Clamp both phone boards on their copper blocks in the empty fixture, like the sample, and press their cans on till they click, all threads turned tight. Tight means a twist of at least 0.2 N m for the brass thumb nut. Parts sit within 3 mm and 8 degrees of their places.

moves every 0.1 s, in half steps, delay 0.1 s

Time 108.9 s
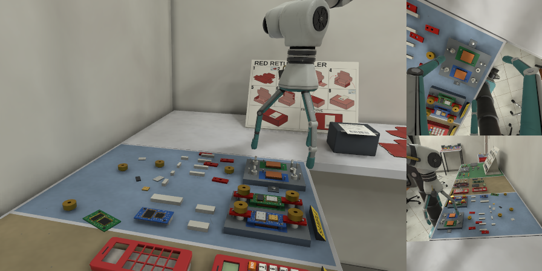C517 R551558406500600500594500465153t500416700i572541700m428542700e613447457

R503498497500518500500t500511500i490494500m510494500
R503498497502520500500t500511500i490494500m510494500
R503498497502522500500t500512500i490494500m510494500
R503498495500522500500t500511500i490494500m510494500
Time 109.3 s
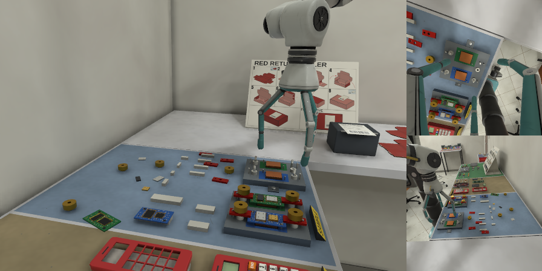C517 R551558406500600500590500457128t500429700i561535700m439535700e613447457

R503498495500520500500t500511500i490494500m510494500
R505498497500520500500t500512500i490494500m510494500
R505498497500520500500t500512500i490494500m510494500
R503498497500520500500t500512500i490494500m510494500
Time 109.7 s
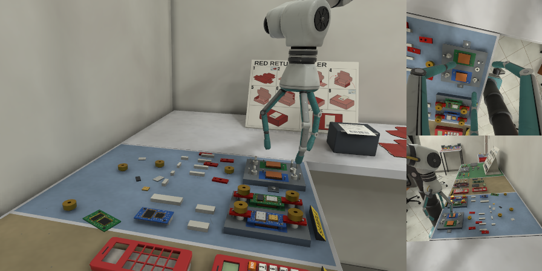C517 R552558406500600500585500447098t500444700i548528700m452528700e613447457

R503498497500520500500t500512492i490494493m510494493
R503498497500522500500t500512482i490494483m510494483
R503498497500522500500t500512472i490494473m510494473
R503498497500522500500t500511476i490495475m510495475
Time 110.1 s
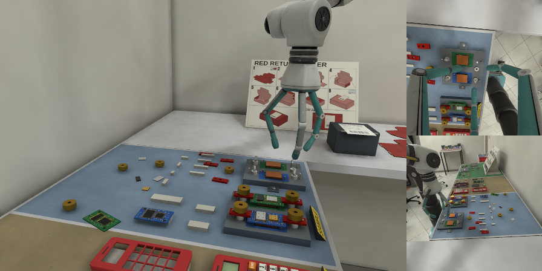C517 R552558406500600500578500437064t500461691i533519692m466519692e613446457

R503498497500520500500t500511486i491495485m509495485
R503498497502520500500t500511496i491495495m509495495
R505498497502520500500t500506499i495497499m505497499
R503498497500520500500t500505500i495497500m505497500
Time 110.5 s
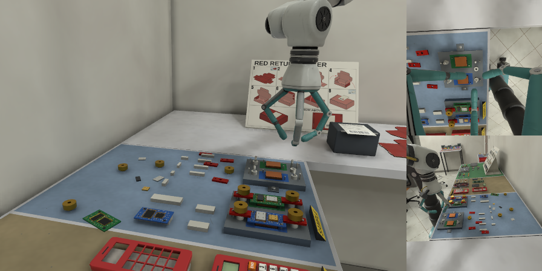C517 R553558406500600500569500428036t500476668i521512668m479512668e614446457

R503498497500522500500t500502499i498499499m502499499
R503498497500522500500t500503499i497498498m503498498
R503498495500520500500t500501500i499499500m501499500
R503498497500520500500t500502499i497498499m503498499
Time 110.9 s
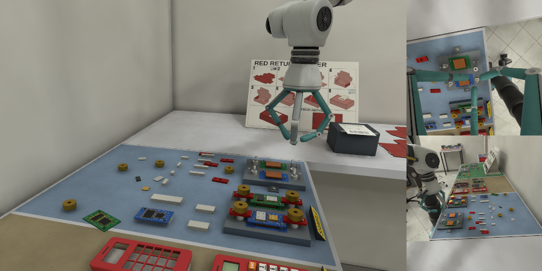C517 R553558406500600500559500419025t500482667i516509666m484509666e614446457

R503498497500520500500t500500501i500500501m500500501
R503498497500520500500
R503498495500520500500
R503498495500520500500
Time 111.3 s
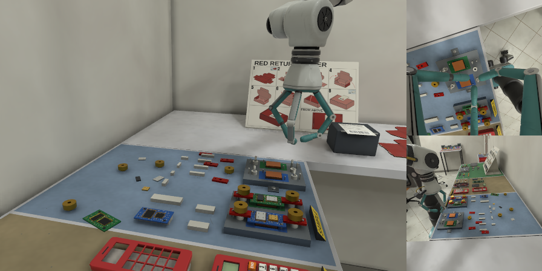C517 R554558406500600500549500413023t500482667i516509667m484509667e614445457

R503498497500522500500
R503498497500522500500
R505498497500522500500
R503498495500520500500
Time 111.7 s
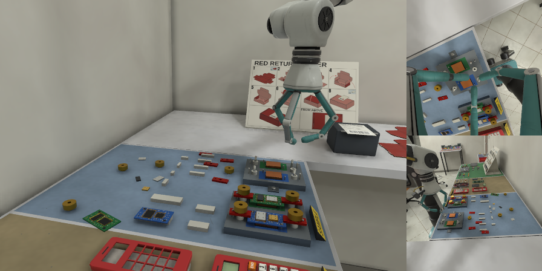C517 R554558406500600500539500408024t500482668i516509667m484509667e614445457

R503498495502518500500
R503498495502514500500
hold
R502498498500504500500
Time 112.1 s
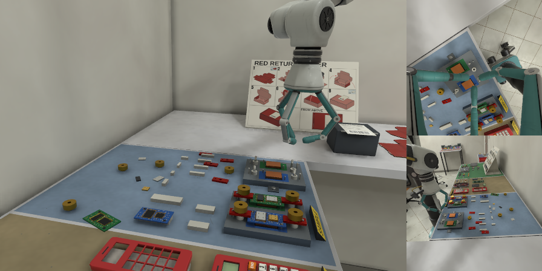C517 R554558406500600500529500404024t500482668i516509667m484509667e614445457

hold
hold
hold
R502504498
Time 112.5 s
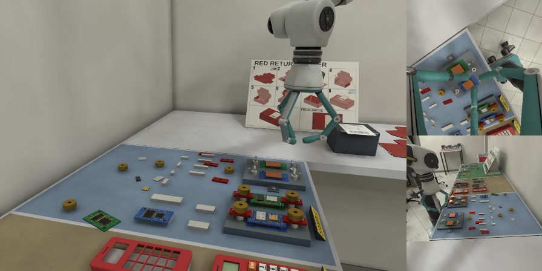C517 R554558406500600500527500404024t500482668i516509667m484509667e614445457

R499512496
R499532496
R497548495
R497558495
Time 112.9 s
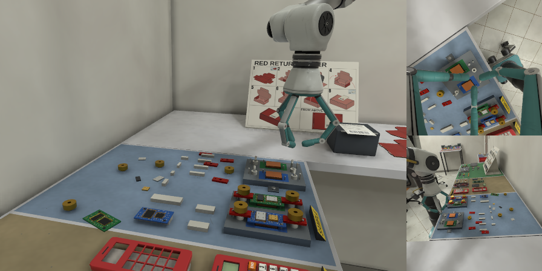C517 R554561406500600500528500404024t500482668i516509667m484509667e613446457

R495558495
R497544497
R499528496
R502514498
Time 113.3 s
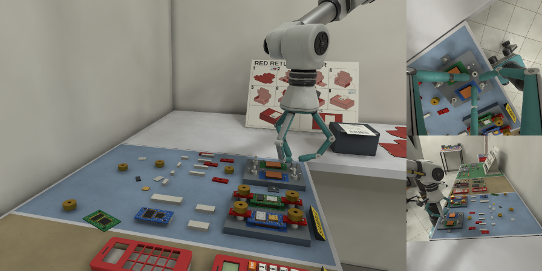C517 R553570406501600500527500404024t500482668i516509667m484509667e610453457

hold
hold
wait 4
R502500498
R502502498
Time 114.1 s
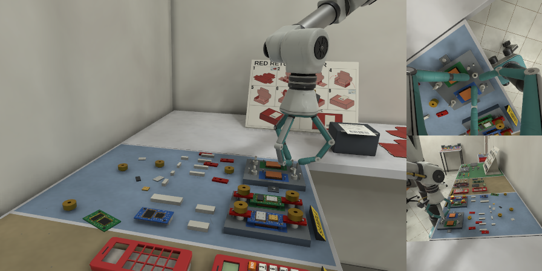C517 R553572406500600500528500404024t500482668i516509667m484509667e609454457

R503508497
R506514499
R506518499
R506522499
